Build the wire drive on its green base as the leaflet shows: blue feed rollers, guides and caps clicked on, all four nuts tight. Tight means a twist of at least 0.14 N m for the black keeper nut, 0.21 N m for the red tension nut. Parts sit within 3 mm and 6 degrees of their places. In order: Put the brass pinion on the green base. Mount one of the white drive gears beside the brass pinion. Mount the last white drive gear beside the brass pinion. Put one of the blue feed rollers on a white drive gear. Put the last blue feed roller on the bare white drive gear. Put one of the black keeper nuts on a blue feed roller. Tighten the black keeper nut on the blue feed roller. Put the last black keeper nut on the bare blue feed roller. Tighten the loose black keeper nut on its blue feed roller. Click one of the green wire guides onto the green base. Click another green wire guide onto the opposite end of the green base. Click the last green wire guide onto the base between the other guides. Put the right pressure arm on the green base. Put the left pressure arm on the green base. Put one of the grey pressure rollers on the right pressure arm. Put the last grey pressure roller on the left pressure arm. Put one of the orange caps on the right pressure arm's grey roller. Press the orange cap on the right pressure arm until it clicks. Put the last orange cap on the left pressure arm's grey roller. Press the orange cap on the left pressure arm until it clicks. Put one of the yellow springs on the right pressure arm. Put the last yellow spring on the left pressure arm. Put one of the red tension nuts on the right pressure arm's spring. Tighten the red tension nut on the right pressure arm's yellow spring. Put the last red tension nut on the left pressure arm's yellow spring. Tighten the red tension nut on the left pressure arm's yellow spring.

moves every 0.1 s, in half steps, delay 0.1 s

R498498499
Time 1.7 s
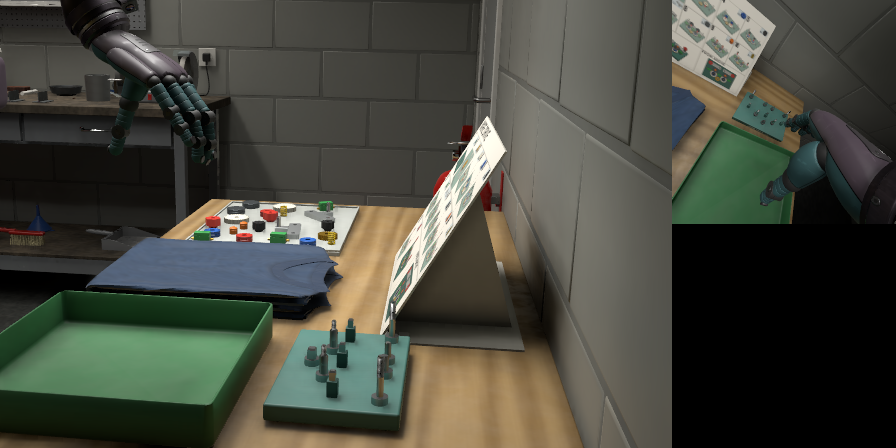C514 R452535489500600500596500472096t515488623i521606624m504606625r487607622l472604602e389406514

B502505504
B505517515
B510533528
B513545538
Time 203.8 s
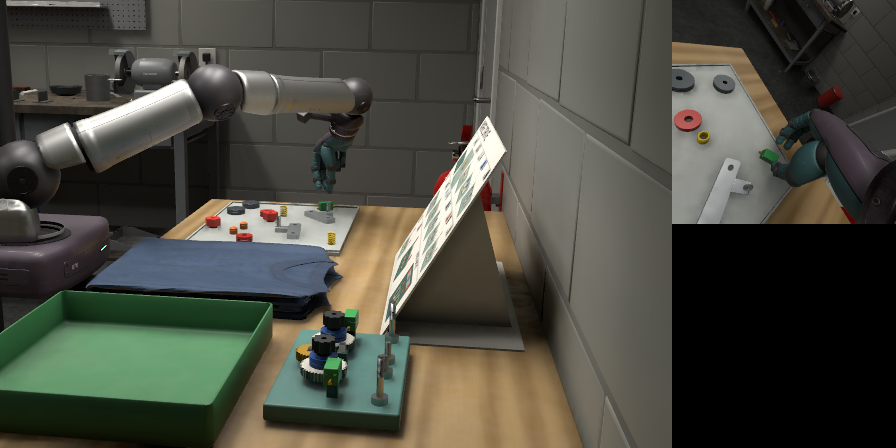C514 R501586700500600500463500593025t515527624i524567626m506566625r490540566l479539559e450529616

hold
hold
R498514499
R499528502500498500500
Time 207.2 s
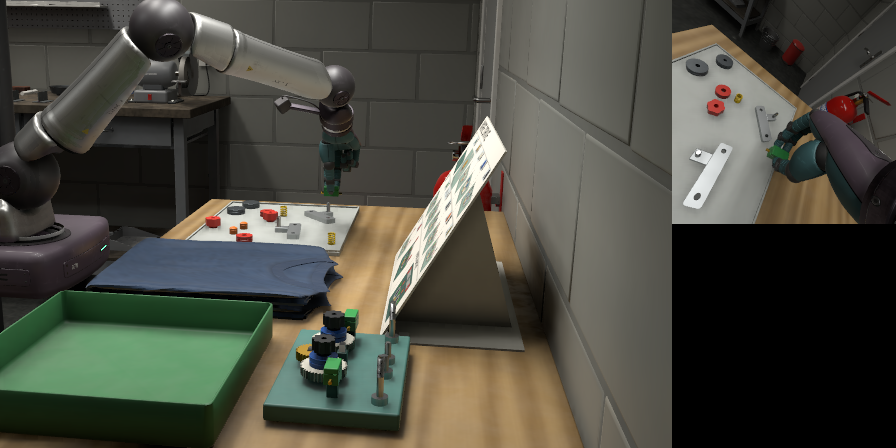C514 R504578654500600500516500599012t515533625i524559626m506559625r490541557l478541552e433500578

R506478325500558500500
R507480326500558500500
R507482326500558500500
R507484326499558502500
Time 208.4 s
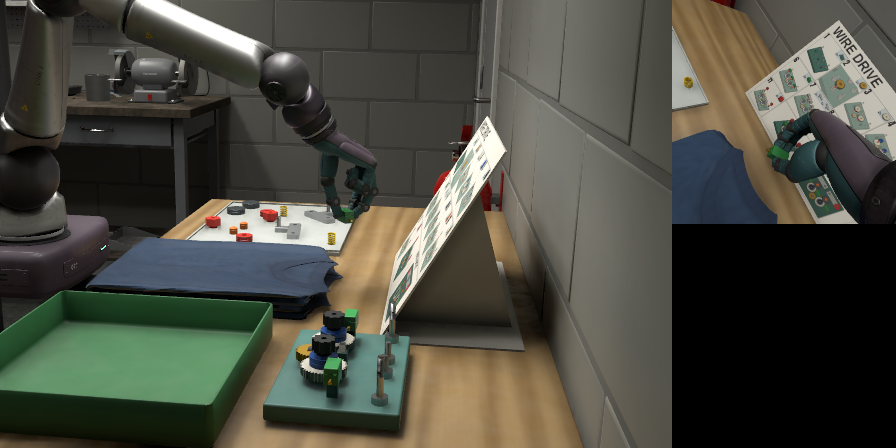C514 R509570566500600500593500537012t516533625i524559626m506559625r490542556l478542551e404486563

R506504334498556499500
R505508347498552499500m500496498r500501499l500500499
R504512368499544502500
R504514392500536500500
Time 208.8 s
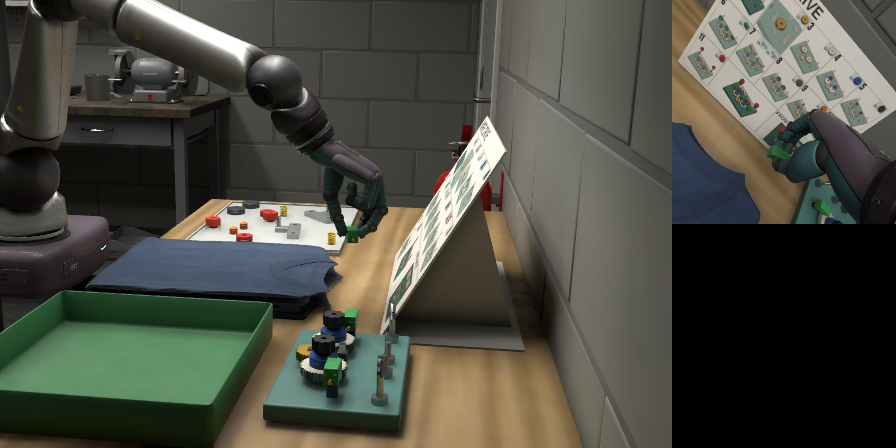C514 R511571538500600500600500505012t516533625i524559626m506559625r490542556l478542551e405488560

R503520420498528499500
R501522448498518499500
R500520471498510499500
R499514488
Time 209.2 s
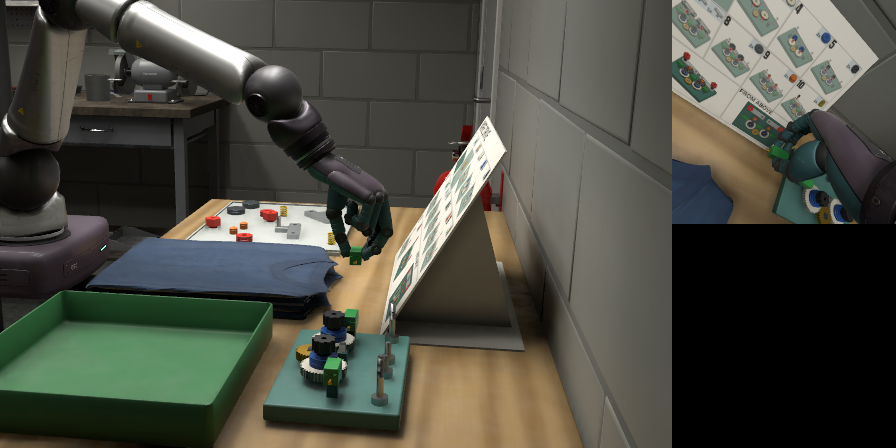C514 R512574522500600500599500487012t516533625i524559626m507560625r490543556l478542551e409491557

R499510497
hold
hold
hold
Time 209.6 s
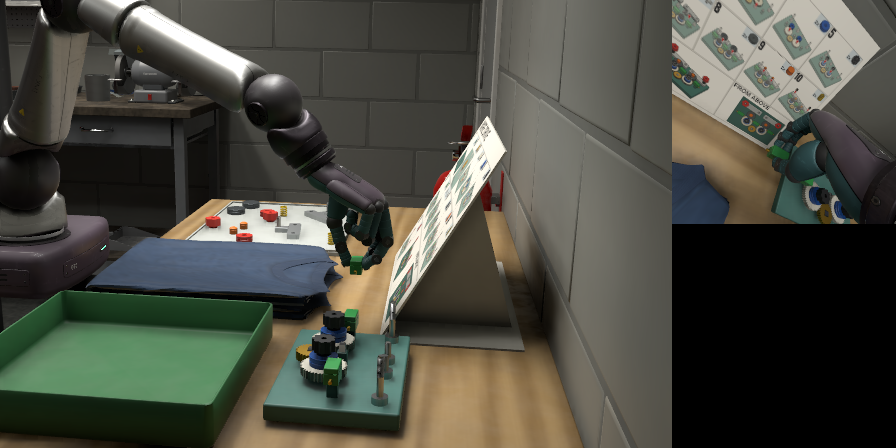C514 R512576520500600500599500485012t516533625i524559626m507560625r490543556l478542551e410491556

hold
hold
hold
R498498504
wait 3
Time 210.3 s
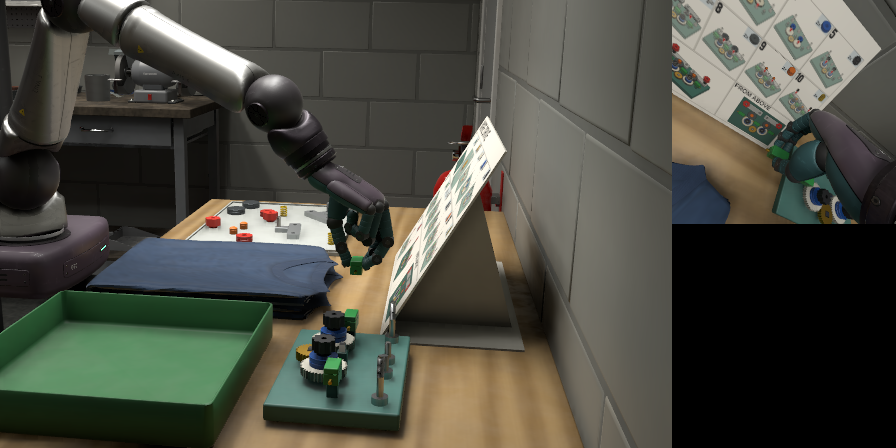C514 R512577521500600500599500485012t516533625i524559626m507560625r490543556l478542551e410491557

hold
B500496500
B500486500
B500471500
B500457500
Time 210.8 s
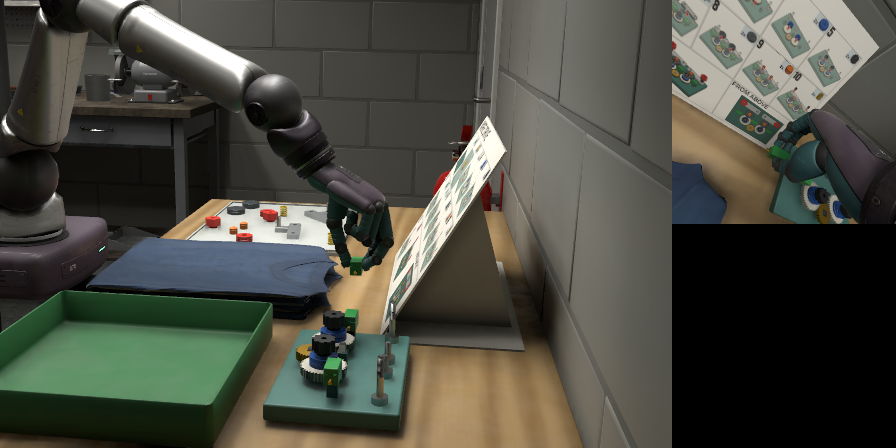C514 R512576518500600500599500485012t516533625i524559626m507560625r490543556l478542551e410491555

B500446500
B500440500
B500440501
B500444501
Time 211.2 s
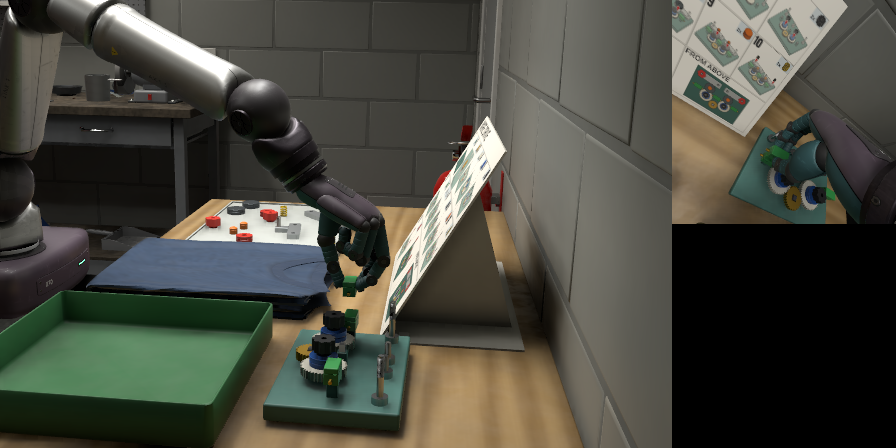C514 R509577494500600500599500485012t516533625i524559626m507560625r490543556l478542551e407491534

B500452500
B500464500
B500479500
hold
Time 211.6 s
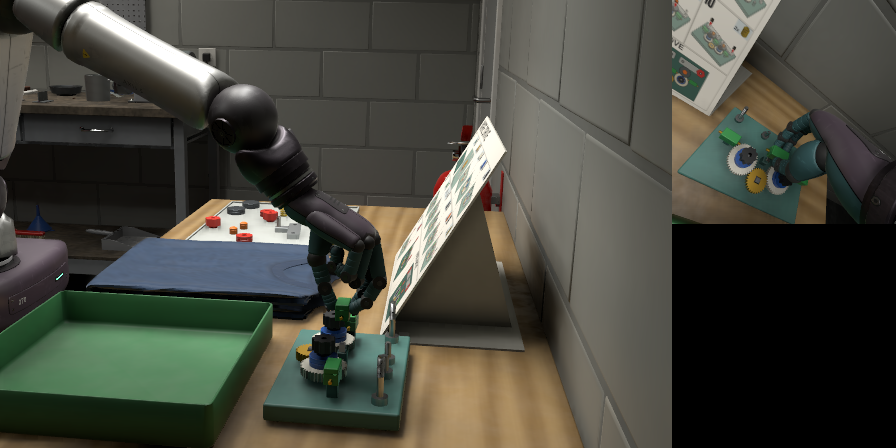C514 R506577476500600500599500485012t516533625i524559626m507560625r490543556l478542551e404491513

hold
Rt500512496m499496499
hold
hold
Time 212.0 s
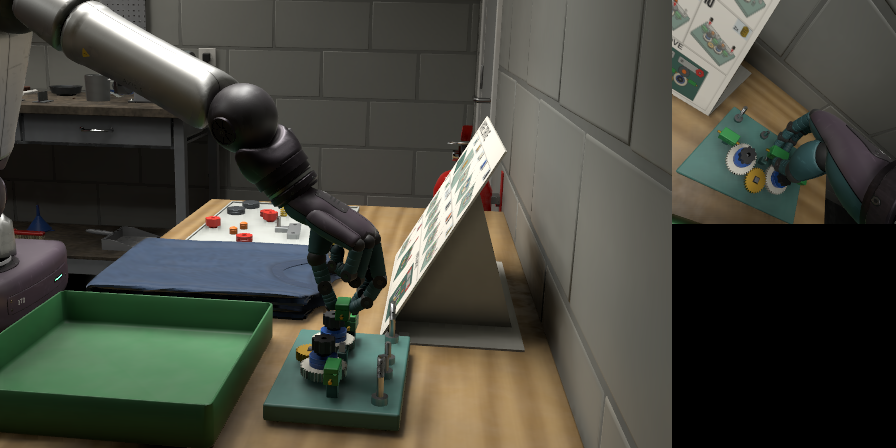C514 R506576476500600500599500485012t515533625i524559626m506560626r490543556l478542551e404491512

hold
hold
R497500501501506498500
R497502501500510496500
R497510501
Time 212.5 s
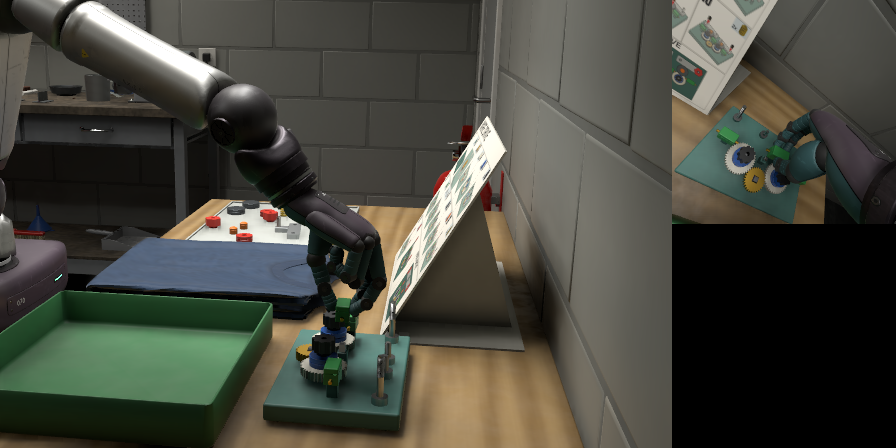C514 R506577476500600500599500485012t514533624i524559626m506560626r490543556l478542551e404491512

R497516501t502511497m500494498
R497526501
R499532502
R499530502
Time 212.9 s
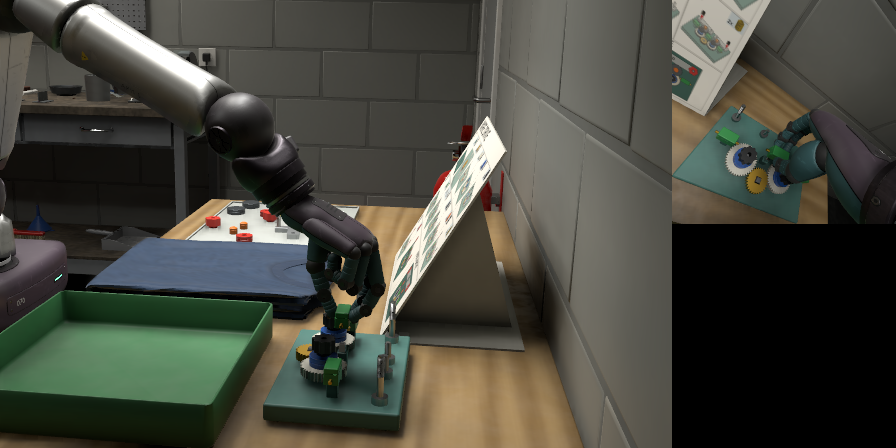C514 R506579476502600500598498481012t515533624i524559626m506560626r490543556l478542551e405491512

R497524501
R498514499
R498510499
R498508499
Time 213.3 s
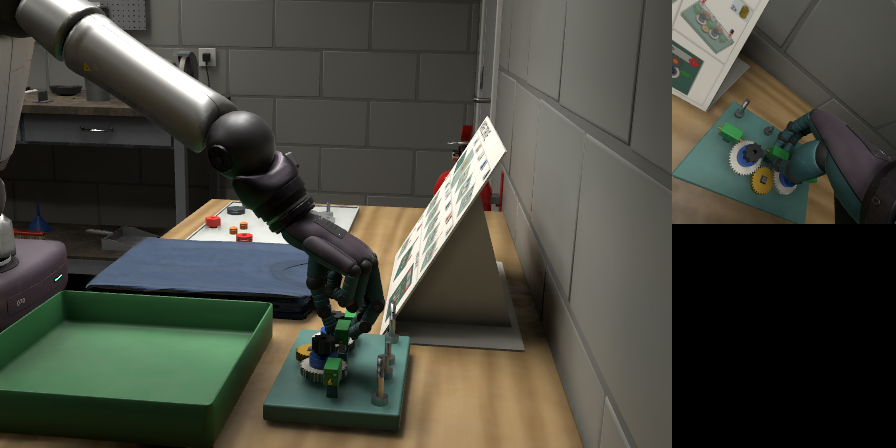C514 R506584476502600500598498481012t515533624i524559626m506560626r490543556l478542551e406492511

R497508501
R497506501
hold
hold
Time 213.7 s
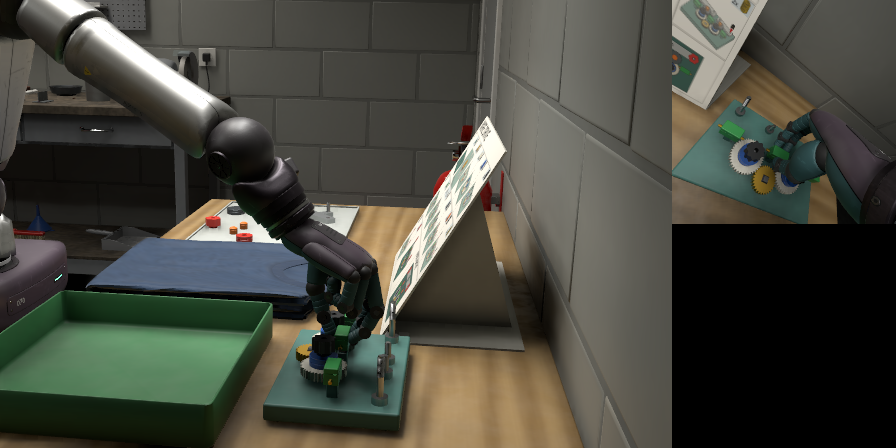C514 R506585476502600500598498481012t515533624i524559626m506560626r490543556l478542551e406493510

hold
R497506501t503514496i498492498m500493497r499500501l500500501
R497512501t504523491i497488495m500489494l501500501
R497518501t504531486i497484493m499485492
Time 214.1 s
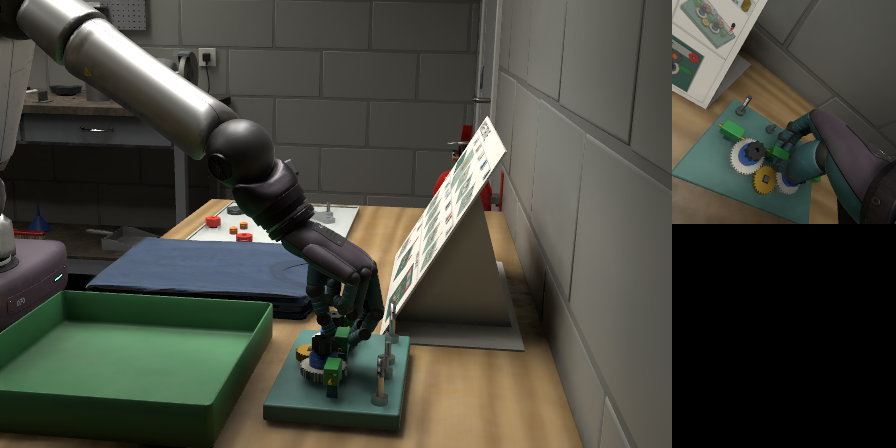C514 R506586476502600500598498481011t515533624i524559626m506560626r490543556l478542551e406493510

R500518500t504531486i497483493
R497520501
R497526501r500500499
R497528501l500500499
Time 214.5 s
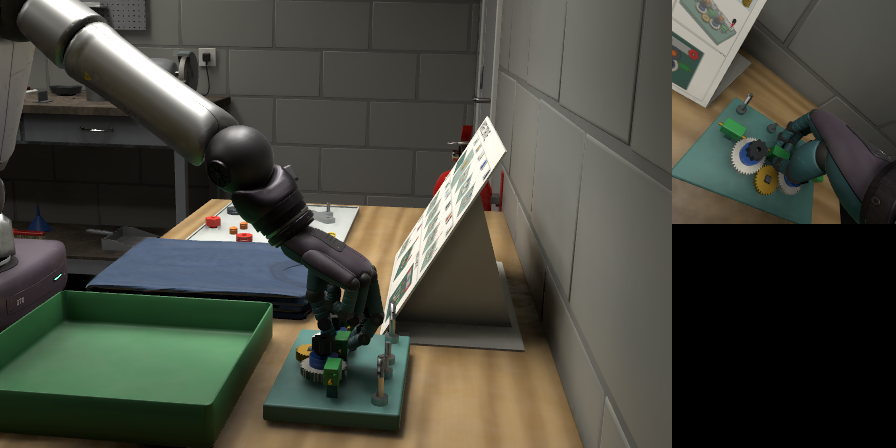C514 R506587476503600500598497481010t516533624i524558625m506558625r489543557l478542551e407494509

R497530501
hold
hold
hold
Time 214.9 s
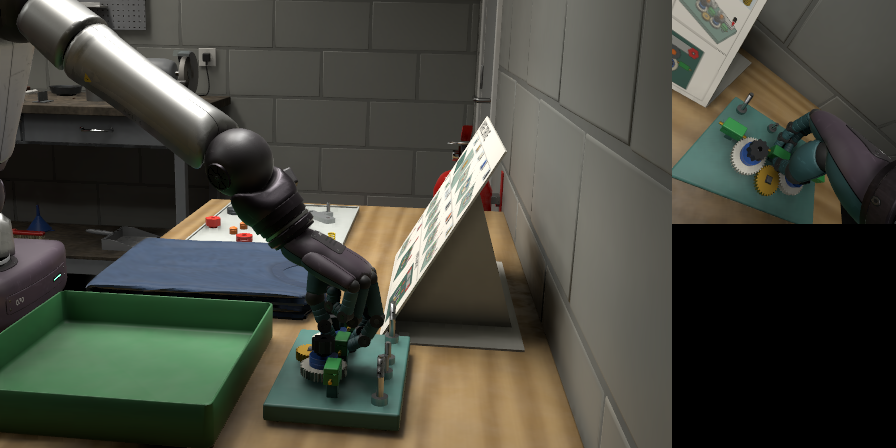C514 R506588476503600499598497481010t515533624i524557625m506558624r490543556l478542551e407494509

R497514501
R497502501
R497494501
R497490501
R497490501
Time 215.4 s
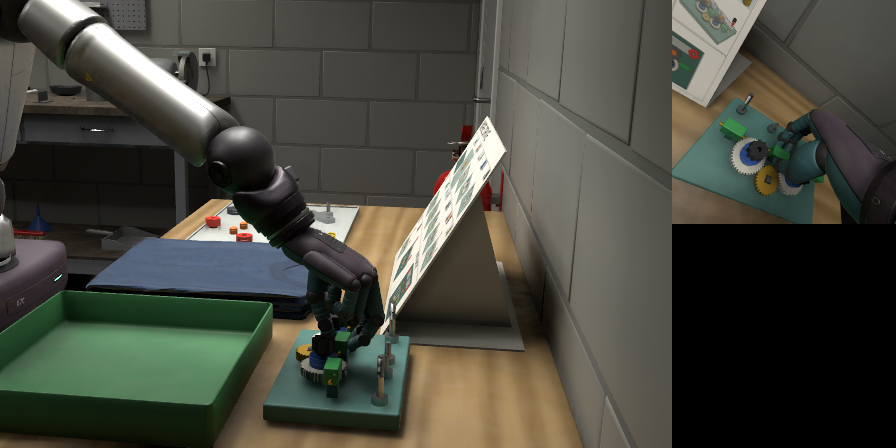C514 R506588476502600500598498481010t515533624i524558625m506558624r490543556l478542551e407494509

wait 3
R497496501t501516495i498492497m500493497
R497498501t500499500i500499500m500499500
R497492501t500498500i500502500m500502500
R497486503t500496500i500504500m500504500
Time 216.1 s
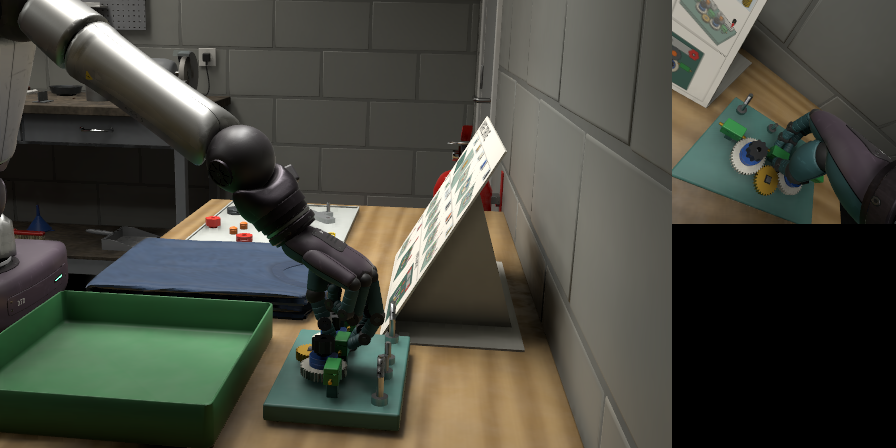C514 R506587476502600500598498481012t515532625i524558626m506559625r490543556l478542551e407494510

R496470509t500491499i500511499m500511499r500499502l500499501
R495456522t500491500i500512499m500511500r501497503l501498505
R493448550t500495500i500508500m500507501r500498506l500499504
R489446578500498500500r500499504l501498504
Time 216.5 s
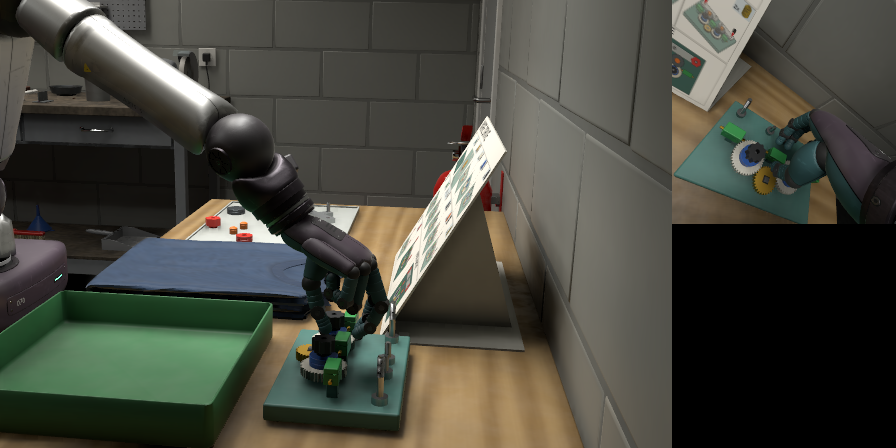C514 R506583477502600500598498481029t515524624i524568625m506568625r490541557l478541552e405492512

R485454614r500500503l501499504
R483460637500496500500i500499500r500500502l501499504
R480472653501494503500r500500502l500501503
R479480659r500500502l500500502
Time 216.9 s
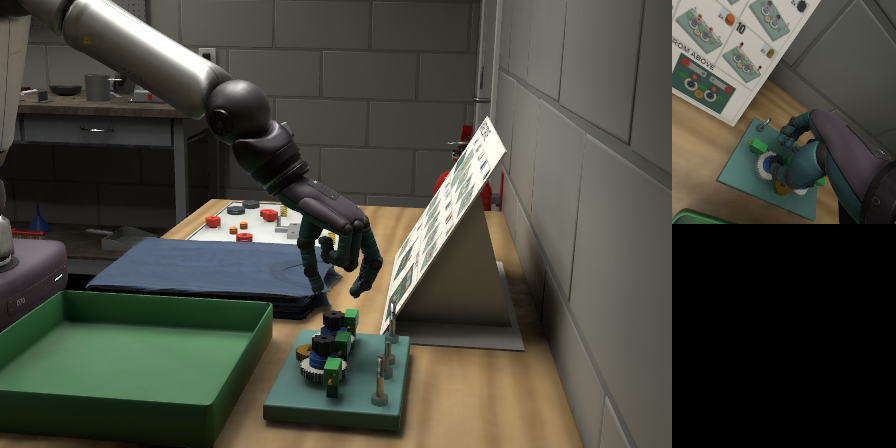C514 R504575493502600500598498482033t515523624i524571625m506570626r490540562l479539558e400485523

R479488661502494501500r500500502
R478492663500496500500r500500502
R478498663500494500500r500500502
R478500663
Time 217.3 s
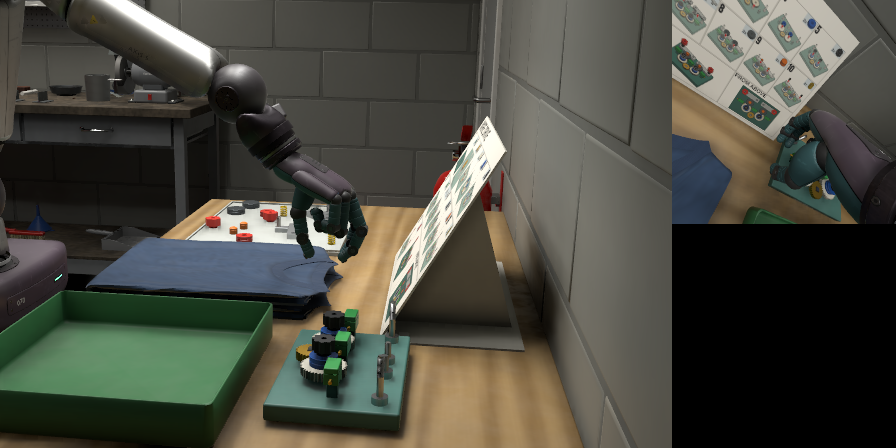C514 R501573521502600500599498485033t515523624i524570625m506570626r490540565l478539560e395480536

R479504661500494500500
R479506661
R479510661499494502500
R478512663
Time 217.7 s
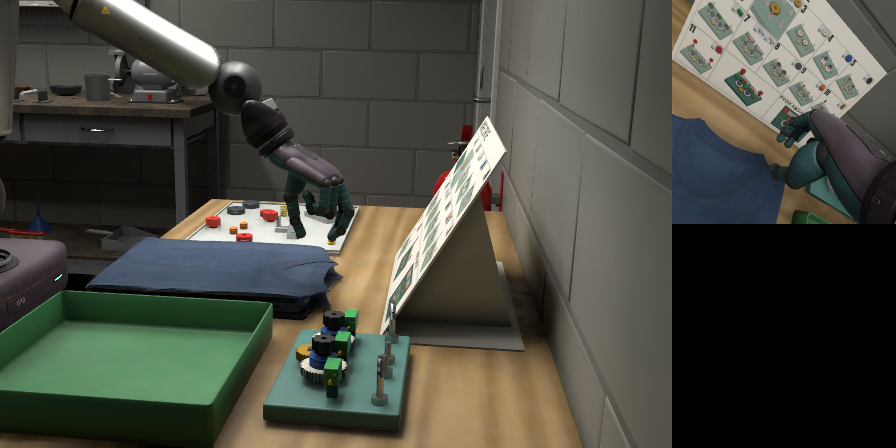C514 R497573548502600500599498488033t515523624i524570625m506570626r490540566l479539560e391479546

R478514663501494503500
R478514663
R479516661502496501500
R479518661500496500500
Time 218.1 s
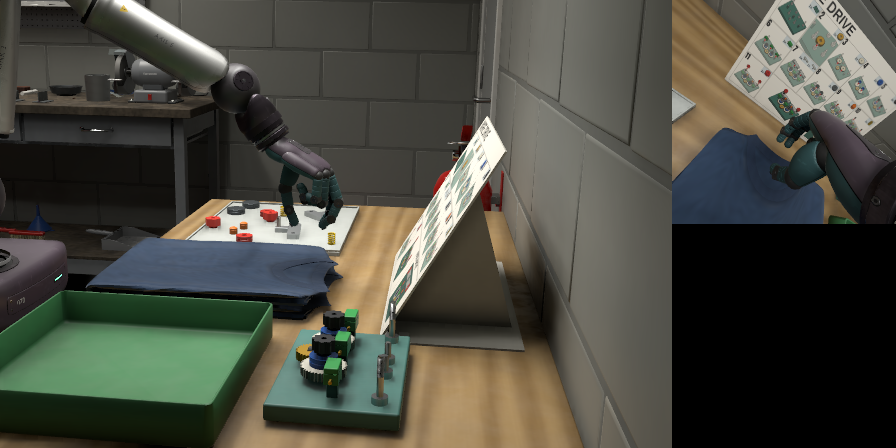C514 R494576576500600500600500491033t515523624i524570625m506570626r490540566l479539560e392479555

R479520659500494500500
R478522659
R478526659500494500500
R478528657
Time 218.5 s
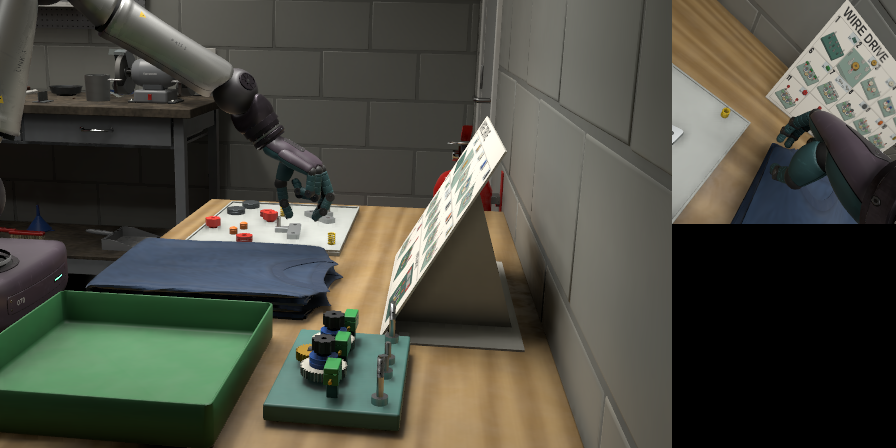C514 R490579603500600500600500494033t515523624i524570625m506570626r490540566l479539560e395482566

R481530647502494501500
R482530630
R483530606
R486530586501498498500
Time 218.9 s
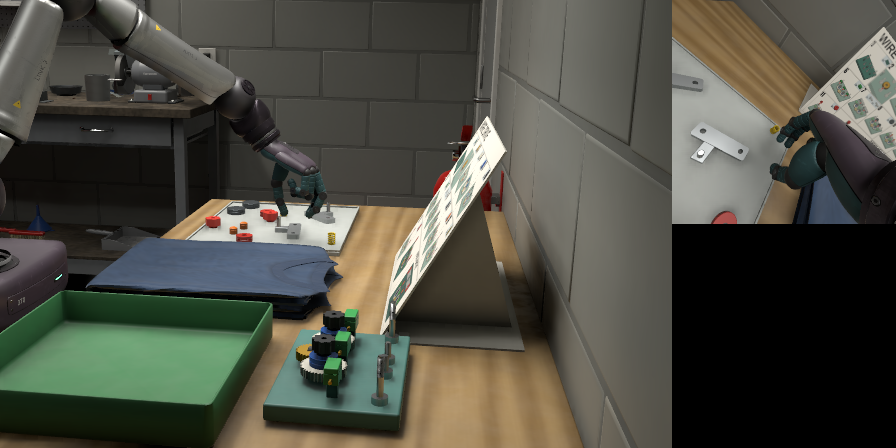C514 R487584629500600500600500497033t515523624i524570625m506570626r490540566l479539560e399488579

R491528559
R495524537501498498500
R497518516
R498510505
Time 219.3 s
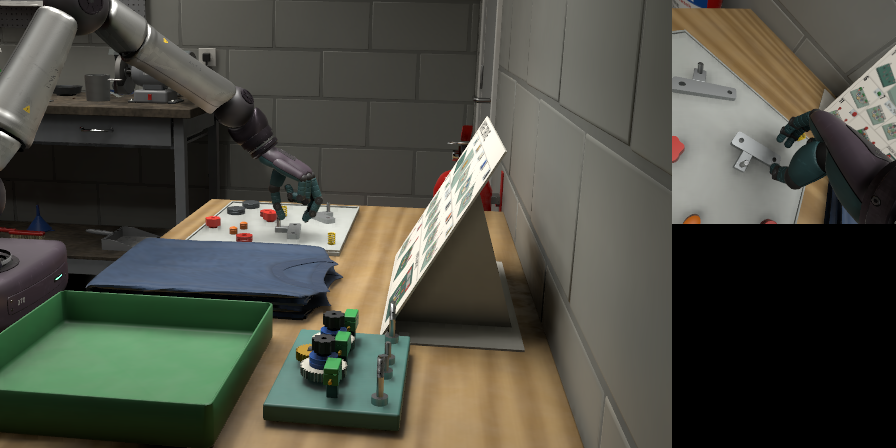C514 R485589641500600500600500497033t515523624i524570625m506570626r490540566l479539560e401493587

R498504499
hold
hold
hold
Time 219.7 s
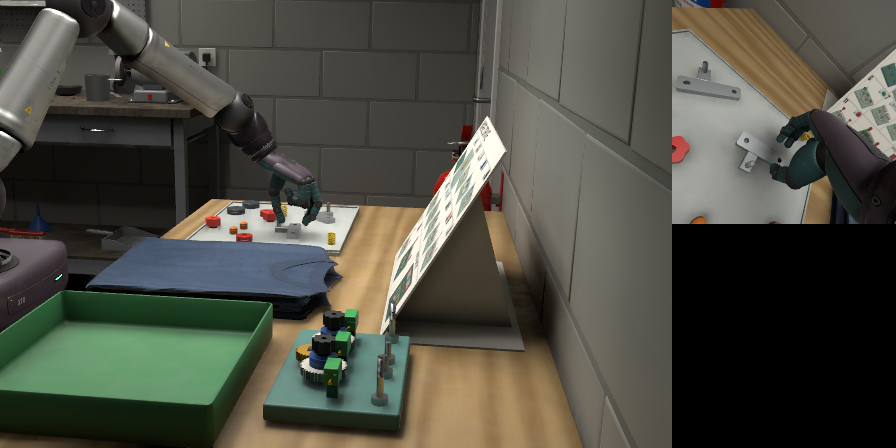C514 R485591642500600500600500498033t515523624i524570625m506570626r490540566l479539560e401494588

hold
hold
hold
R497498497
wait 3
R498508499
R498518499500498500500
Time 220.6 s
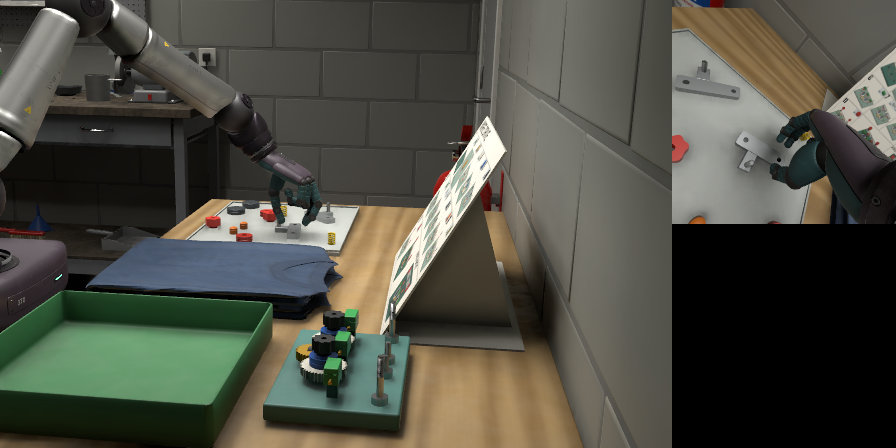C514 R485591641500600500600500498033t515523624i524570625m506570626r490540566l479539560e401493588

R498526499
R498526499e513510506
R496522498
R497516497
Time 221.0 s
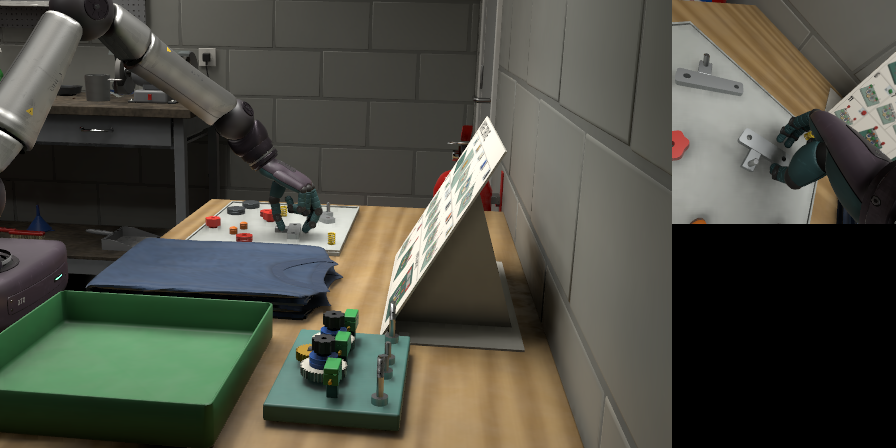C514 R485595642500600500600500499033t515523624i524570625m506570626r490540566l479539560e402495589

hold
hold
hold
Rt500505500i500495500m500494500
hold
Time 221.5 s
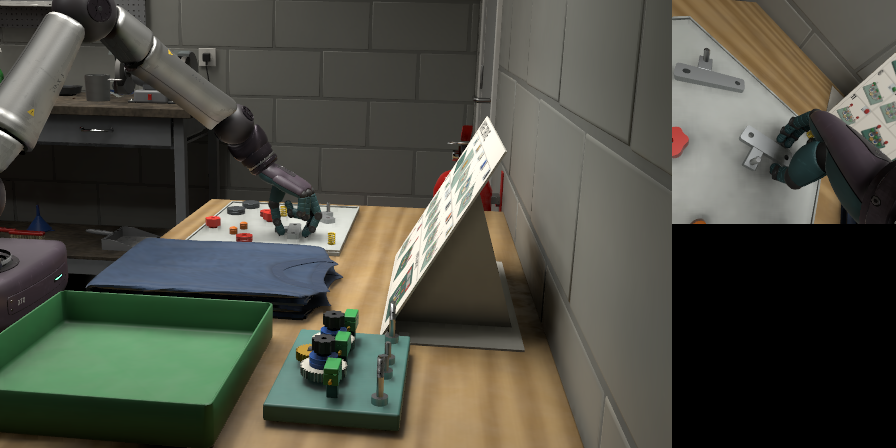C514 R485597641500600500600500499032t515523624i524570625m506570626r490540566l479539560e403495589

Rt500505500i500495500m500494500
Rt500504500i500495500m500494500
Rt500504500i500495500m500497500
Rt499500500i500494500m500500499
